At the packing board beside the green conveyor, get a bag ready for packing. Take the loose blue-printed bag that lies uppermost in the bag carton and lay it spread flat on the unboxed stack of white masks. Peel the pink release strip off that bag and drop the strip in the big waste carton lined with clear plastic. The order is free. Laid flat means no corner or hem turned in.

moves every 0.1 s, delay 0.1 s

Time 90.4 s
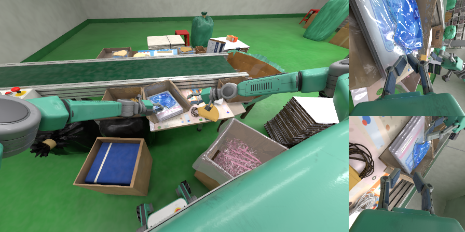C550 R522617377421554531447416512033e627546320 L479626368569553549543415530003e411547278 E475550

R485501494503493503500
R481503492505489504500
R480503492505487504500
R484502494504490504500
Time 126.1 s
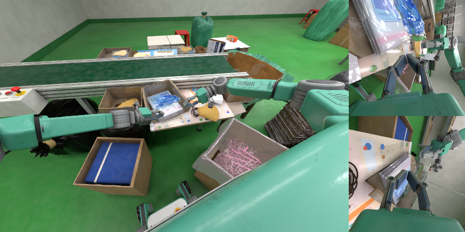C550 R515619367414546477453412497003e618564323 L481621351573544551536410526003e392553269 E475550

R504510495 L502507493500500500500
R504511495 L502508493
R503510495 L502508494
R502508496 L502506495
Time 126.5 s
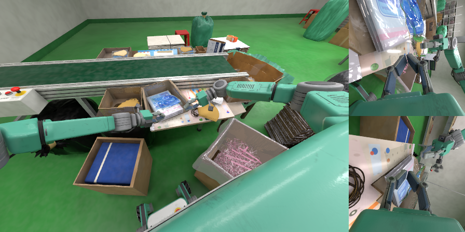C550 R516624365414546477453412498003e618565322 L483624349573545551536411526003e392557268 E475550

R502505497501501500522 L501503496
R501502498 L500501497
hold
hold
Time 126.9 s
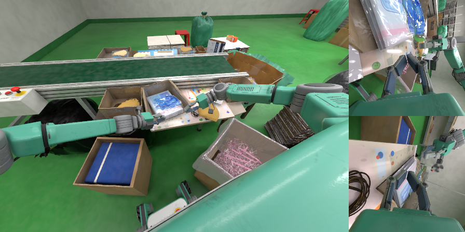C550 R516626364414546478453412497003e618566322 L483626349573545552536411526003e392559268 E475550

hold
hold
R500498499500500500504
R504496500
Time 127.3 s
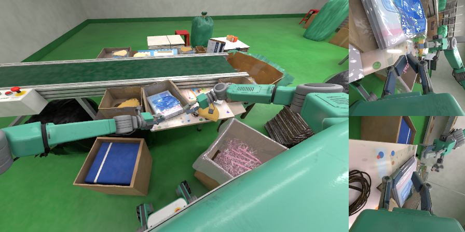C550 R517626364414546478453412497028e618566322 L483626349573545551537411526003e392558268 E475550

R509494500500500500510
R516492499500503500500
R519492497501507500504
R514494491502512499500
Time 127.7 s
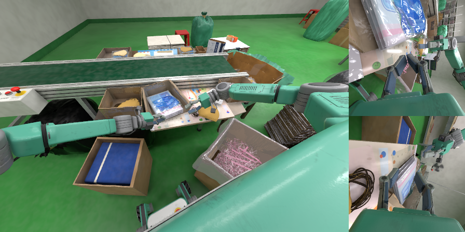C550 R522625365414546481453412499042e624562319 L483626349573545551536411526003e392558268 E475550

R506496486502516499503
R502496484502518500500
R501497484502518500500
R499498486502518499500
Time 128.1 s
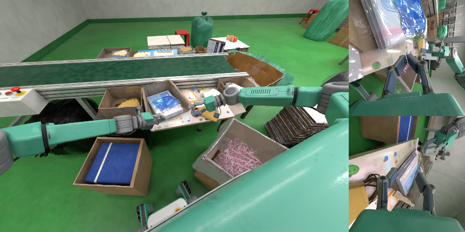C550 R525623359412547503453412507046e633557312 L483626349573545551536411526003e392558268 E475550

R496499487502518499504
R493498488502517500500
R491498488501517500500
R490498490501518500500
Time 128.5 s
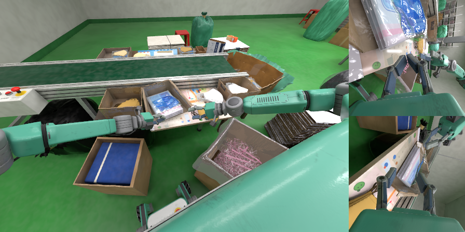C550 R523624354416548527456412517050e634553311 L483626349573545551536411526003e392558268 E475550

R488499491502519500500
R488501491501518499500
R487501491501518499500
R486501492501518499500
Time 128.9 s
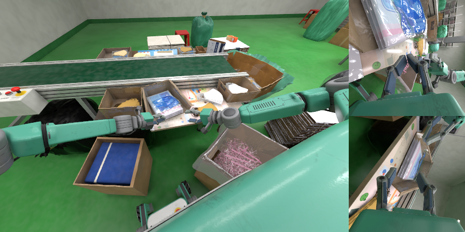C550 R518624351427548549461412528050e629556317 L483626349573545551537411526003e392558268 E475550

R486501491501518499500
R486500493501518499500
R485501495501519500500
R483501498501519500500
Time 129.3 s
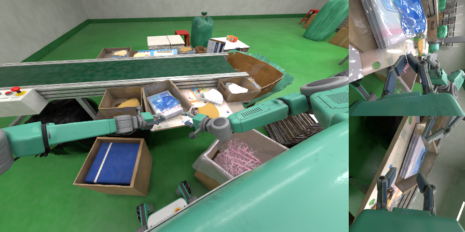C550 R512625348443548567469412536050e617565323 L483626349573545551537411526003e392558268 E475550

R483502500501518499500
R486501501501514499500
R490500500501510500500
R495499500500505500500
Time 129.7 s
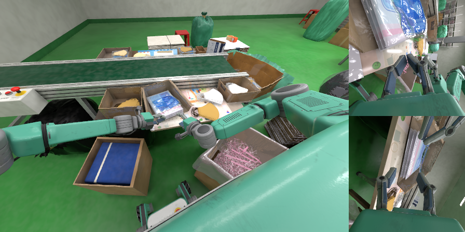C550 R506627348460547578478412542050e603574328 L483626349573545551536411526003e392558268 E475550

R498498500500502500500
R500498500
hold
hold
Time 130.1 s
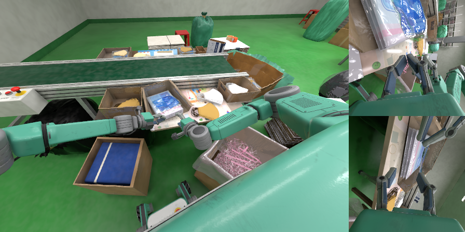C550 R505627348462547580479412542050e602575328 L483626349573545551537411526003e392558268 E475550

hold
hold
R500499499
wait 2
R500498499
hold
R499498500502500501500
R497497502505500503500
R494495504509500504500
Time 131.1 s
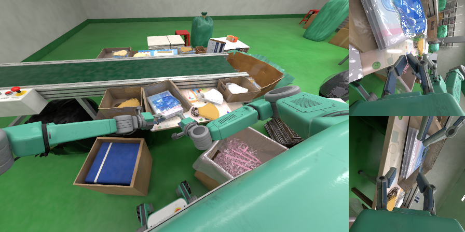C550 R505627348462545581480411541050e602575328 L483626349573545551537411526003e392558268 E475550

R491493505514500506500
R489493508516500508500
R489494511515500508500
R490495512513500506500
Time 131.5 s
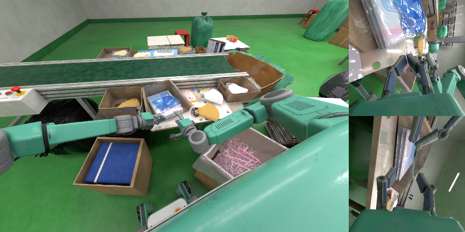C550 R501625352459525588489403522050e598580327 L483626349573545551537411526003e392558268 E475550

R491497511510500505500
R494497507507500503500
hold
R499498499
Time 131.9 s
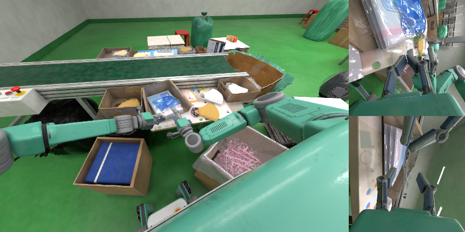C550 R498624356458510590495401509050e595582327 L483626349573545551537411526003e392558268 E475550

hold
R500498499500500500460
R500498500500500500460
R500498499500500500460
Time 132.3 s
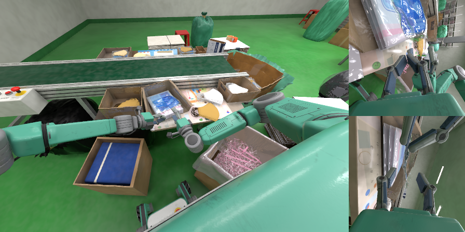C550 R498624356458510590495401509047e595582327 L483626349573545551536411526003e392558268 E475550

R499498499500500500460
R499499499500500500472
hold
R500498499
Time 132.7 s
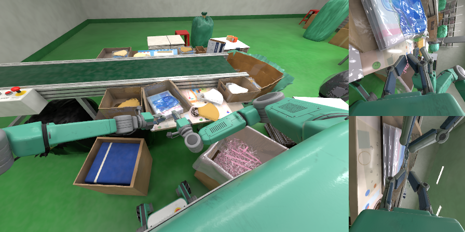C550 R498624356458511590496401510003e594582327 L483626349573545551536411526003e392558268 E475550

hold
R500498499
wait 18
L500498498500500500521
hold
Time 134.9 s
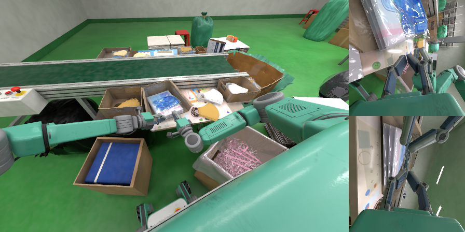C550 R498624356458511590496401510003e595582327 L483626349573545551536411526003e392558268 E475550

hold
hold
L499499499500500500503
L497497498
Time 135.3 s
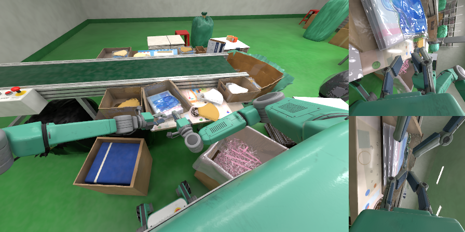C550 R498624356458511590496401510003e595582327 L483626349573545551537411526026e392558268 E475550

L494495495500500500507
L489492491
L485489488
L481484488499499503500
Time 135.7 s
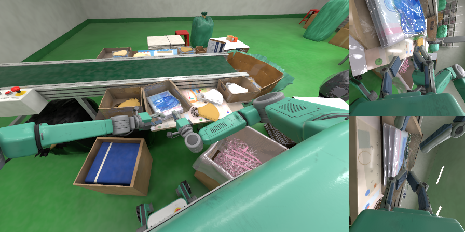C550 R498624356458511590496401510003e595582327 L479623346573545551537411526033e387556266 E475550

L481480490496499507500
L483477492492499510500
L485476495490498512503
L485476497490498513500
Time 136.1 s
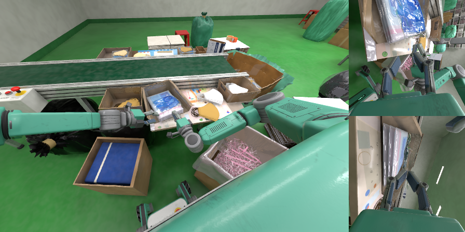C550 R498624356458510590496401509003e595582327 L472615342565559548547419536033e387533268 E475550

L485478497491498513500
L487481498492498511500
L491487498494499508500
L495492499497499505500
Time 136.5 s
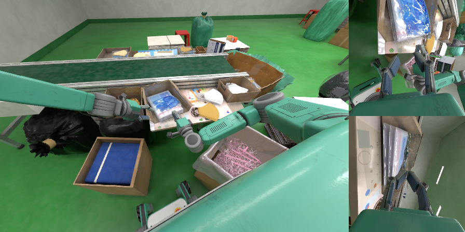C550 R498624356458510590496401510003e595582327 L466607342554573542557432545036e403506271 E475550

hold
hold
hold
hold
hold
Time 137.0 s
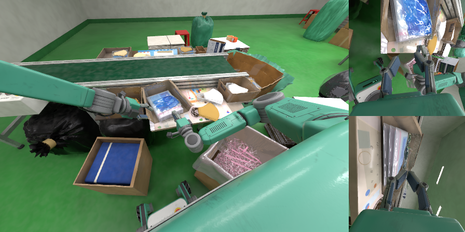C550 R498624356458511590496401510003e594582327 L466607342552574542558433546036e405504271 E475550

R500497499
R499493500499500499500e503498500
R499487501497500498500e505494502
R499478502494500497500e507487505
R498471504491500496500
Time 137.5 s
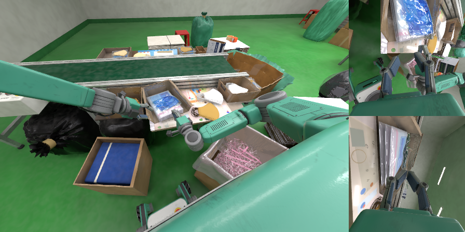C550 R498619357458516589493401514003e596579328 L466607342552574542558433546036e405504271 E475550

R497467506490500496500 L499498498
R496466508490500495500
R494465512490500495500
R493465515490500495500
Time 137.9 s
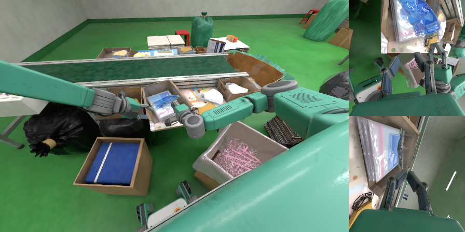C550 R496605361460532586486405529003e598568333 L466607342552574542558433546036e405504271 E475550

R492465517490500495500
R492464518490500495500e496473510
R493463518490500495500e496475508
R494463516491500496500
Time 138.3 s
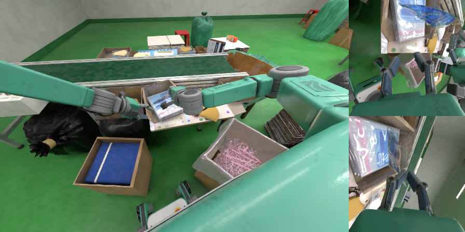C550 R493590369463547580479412542003e597556337 L466607342552574542558433546036e405504271 E475550

R494462513492500497500
R496464511493500497500
R498473508495500498500
R499483505
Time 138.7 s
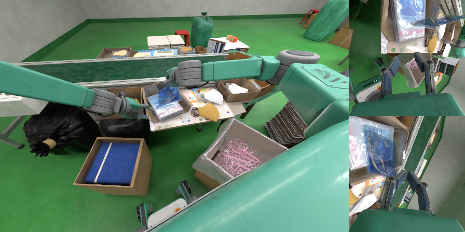C550 R492577375464557574476418551003e595546339 L466607342552574542558433546036e405504271 E475550

R499491501
R499496499500500499500
hold
R500498499
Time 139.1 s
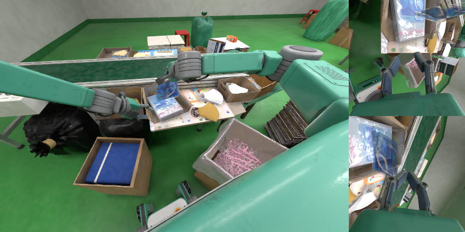C550 R491575375465557574475418552003e594544340 L466607342552574542558433546036e405504271 E475550

hold
hold
hold
hold
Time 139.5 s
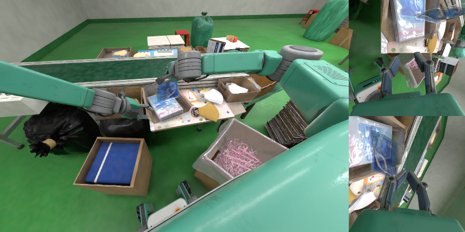C550 R491575375465557574475418552003e595544340 L466607342552574542558433546036e405504271 E475550

hold
R499498498499500500500 L500497497502500501500
R499498498498500499500 L500494495505500501500
R499497497497500498500 L500490492509500503500
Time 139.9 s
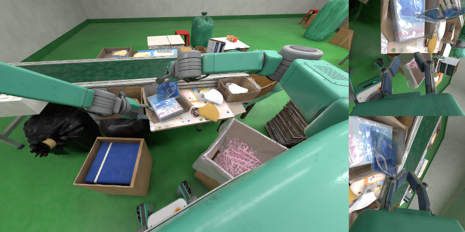C550 R491575375465558573475419553003e594544340 L466606341551574544559432544036e401505270 E475550

R499496496495500498500 L500487489513501504500
R499496495493500497500 L500483488516501505500e454536484
R499496495492500496500 L500481487517500506500e459537483
R499495495492500496500 L500480488517500506500
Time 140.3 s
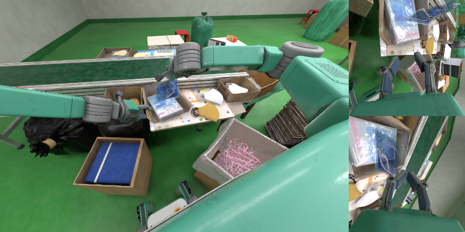C550 R491574374468566567472425560003e593541340 L466600336546566559565430529036e382518263 E475550

R500495495491500496500 L501480489517500506500
R500496494491500495500e493498502 L502481490517500508500
R500495494491500495500e491497503 L503482492517500509500
R500496495491501496500 L503482494516499510500
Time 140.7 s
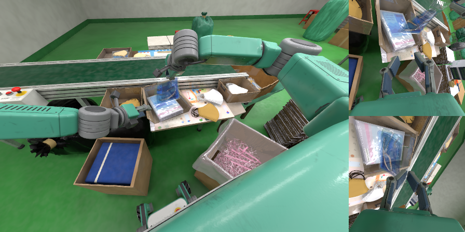C550 R491573372472577558467436569003e590540341 L467592333539554574573433511036e377526260 E475550

R500497494491500496500 L503485494514498511500
R499493495491500496500 L504480497514498512500
R500495494490500495500 L505483497513497512500
R499495494491500495500 L504484499512496513500
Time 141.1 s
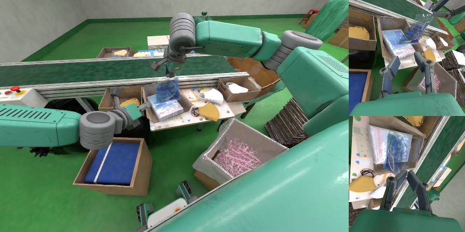C550 R491571370478586547463448577003e587536342 L469584332528544586584446501036e380524263 E475550

R499495494491500496500 L505485500511496513503
R499495494491500496500 L505485501511496514500
R500495494491500496500 L505485501511495514500e525488514
R499495494491500496500 L505485502511495514500e528487514
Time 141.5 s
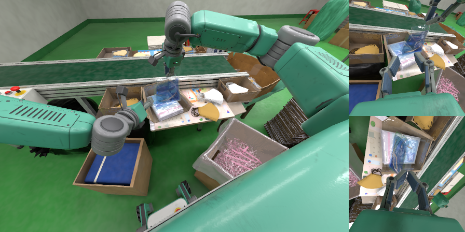C550 R491569368483592535461462584003e583533343 L471578332514534593593464499036e390519269 E475550

R499495495491500495500 L505485502511495514500
R499495495492500495500 L505485502511495515500
R499495494492500496500e488502502 L505485502511495515500
R500496495493500497500e491503501 L505485501510496514500e517495508
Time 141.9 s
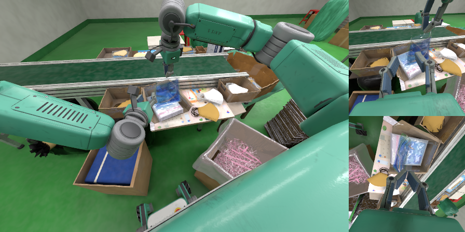C550 R491569366489597522459475588003e579533344 L473573334501520598599485502039e402515274 E475550

R500497496495500498500 L505486501509496512500e522493506
R499497496496500498500 L503491500507496509500
R500496497497500498500 L502492500505498506500
hold
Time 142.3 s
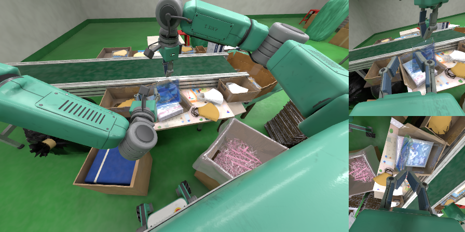C550 R491567365492598516458483589003e576532344 L475568334495509599600499505039e410512276 E475550

hold
hold
hold
R498498500500497500500
R497498501500494500500
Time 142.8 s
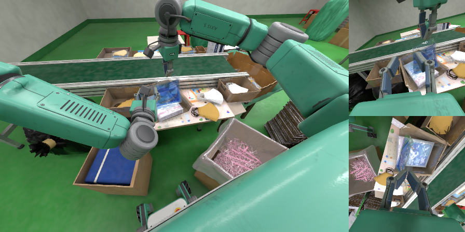C550 R491567365493599515457483589003e576532344 L475568334495509599600500505039e410512276 E475550

R495497503500489500500
R494496505500485500500
R494496506500484500500
R494496505501483500500
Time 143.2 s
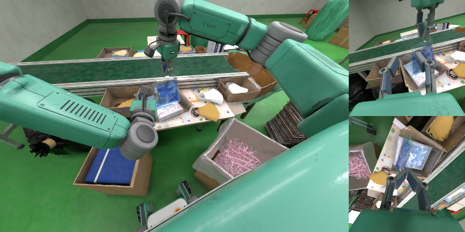C550 R489567367490599513442483580003e575532344 L475568334495509599600500505039e410512276 E475550

R494496505501483500500
R494496505500484500500
R494496506500484500500
R494496505501484500500
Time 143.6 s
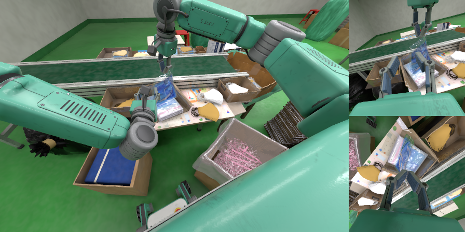C550 R486566370487599511424483563003e573531344 L475568334495509599600500505039e410512276 E475550

R495496503501487500500
R496497502500491500500
hold
hold
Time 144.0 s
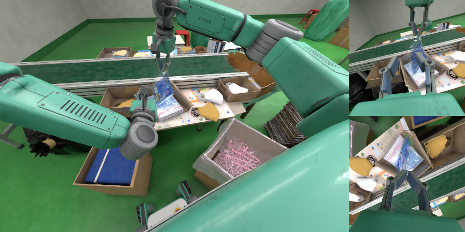C550 R485565372485599509415483549003e571531344 L475568334495509599600500505039e410512276 E475550

hold
hold
hold
hold
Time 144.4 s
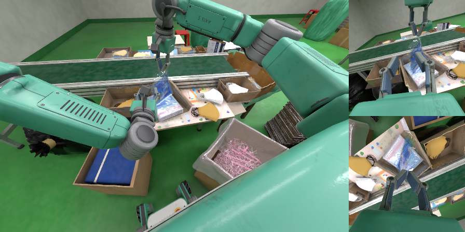C550 R485565372485598509415483549003e572531344 L475568334495509599600500505039e410512276 E475550

hold
hold
hold
R500498499500499500500
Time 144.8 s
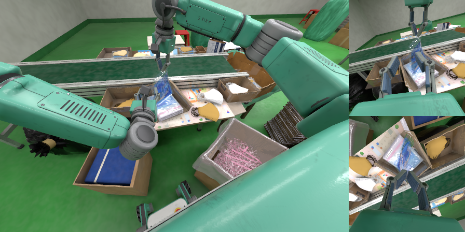C550 R485565372485598509415483549003e572531344 L475568334495509599600500505039e410512276 E475550

hold
hold
R499498498
hold
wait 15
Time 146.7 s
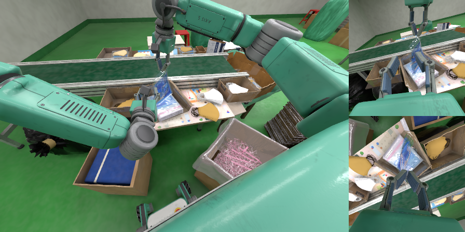C550 R485565372485599508414483549003e572531344 L475568334495509599600500505039e410512276 E475550

hold
hold
hold
hold
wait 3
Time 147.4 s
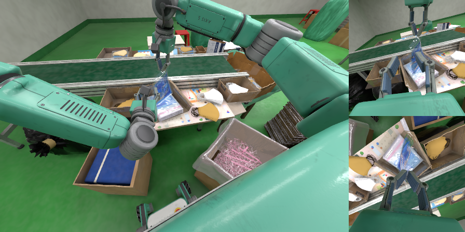C550 R485565372485599508414483549003e572531344 L475568334495509599600500505039e410512276 E475550

hold
hold
hold
hold
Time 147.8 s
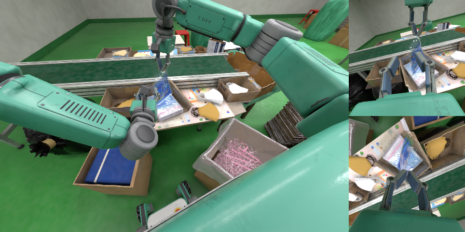C550 R485565372485599508414483549003e572531344 L475568334495509599600500505039e410512276 E475550

hold
hold
hold
hold
